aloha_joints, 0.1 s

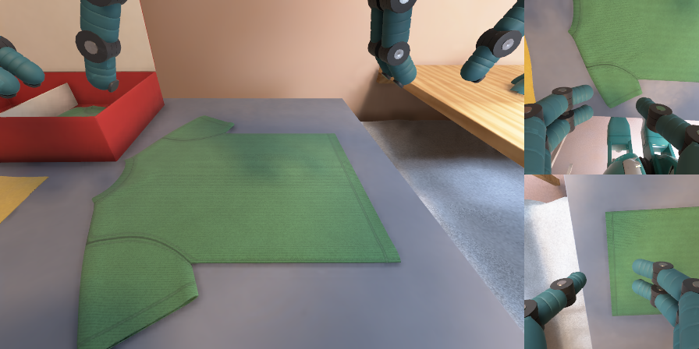R joints 105 64 -83 117 -78 81 165, 398 -143 993, 0 0 -100, 0 100 0, 46, tips 0 -35 145, 12 29 146, -12 29 146. L joints 132 63 -115 125 -68 61 -16, 364 146 996, 0 0 -100, 0 -100 0, 43, tips 0 34 145, 12 -26 146, -12 -26 146. Torso joints 472. Base. Head 0 38. Camera 194 0 1036, 79 0 -62, 0 -100 0
[2.304, 1.105, -2.011, 2.178, -1.193, 1.059, -0.287, 0.34, 0.000, 0.034, 0.145, 0.012, -0.026, 0.146, -0.012, -0.026, 0.146, 1.830, 1.110, -1.452, 2.048, -1.367, 1.416, 2.877, 0.37, 0.000, -0.035, 0.145, 0.012, 0.029, 0.146, -0.012, 0.029, 0.146, 0.472, 0.000, 0.000, 0.000, -0.001, 0.664]

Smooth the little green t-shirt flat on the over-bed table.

[2.275, 1.070, -2.029, 2.241, -1.269, 0.996, -0.186, 0.28, 0.000, 0.028, 0.145, 0.012, -0.026, 0.146, -0.012, -0.026, 0.146, 1.794, 1.087, -1.472, 2.089, -1.423, 1.377, 2.932, 0.25, 0.000, -0.027, 0.144, 0.012, 0.025, 0.146, -0.012, 0.025, 0.146, 0.472, 0.000, 0.000, 0.000, -0.004, 0.664]
